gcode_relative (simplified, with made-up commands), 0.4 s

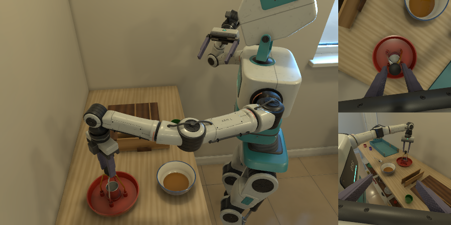R 270 -118 393, 28 82 -50, 92 -38 -10, 128. L 598 437 166, -1 0 -100, -85 53 0, 44. Base. Camera 242 1018 930, 16 -78 -61, -98 -21 0

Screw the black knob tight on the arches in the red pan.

T2 G91 G1 X0.0 Y-0.1 Z0.0 A0.3 B-0.4 C47.5 S43.7
